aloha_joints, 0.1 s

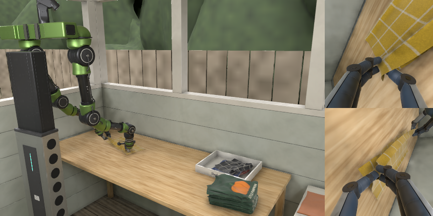R joints 13 -3 73 9 -63 -65, 484 -203 850, 52 56 -64, 41 50 76, 0, tips 0 -6 146, 12 1 147, -12 4 148. L joints -8 18 44 21 -55 6, 625 106 844, 71 -13 -69, -69 -33 -65, 0, tips 0 8 146, 12 -2 147, -12 -4 148. Torso joints 837. Base. Camera -1069 -1408 1659, 84 48 -25, 49 -87 -2
[-0.142, 0.316, 0.774, 0.365, -0.967, 0.112, 0.00, 0.000, 0.008, 0.146, 0.012, -0.002, 0.147, -0.012, -0.004, 0.148, 0.224, -0.055, 1.266, 0.153, -1.107, -1.135, 0.00, 0.000, -0.006, 0.146, 0.012, 0.001, 0.147, -0.012, 0.004, 0.148, 0.837, 0.000, 0.000, 0.000]

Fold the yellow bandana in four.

[-0.155, 0.306, 0.838, 0.372, -0.998, 0.134, 0.00, 0.000, -0.002, 0.142, 0.012, 0.005, 0.144, -0.012, 0.005, 0.144, 0.236, -0.054, 1.330, 0.147, -1.170, -1.110, 0.00, 0.000, 0.004, 0.141, 0.012, -0.006, 0.143, -0.012, -0.006, 0.143, 0.837, 0.000, 0.000, 0.000]
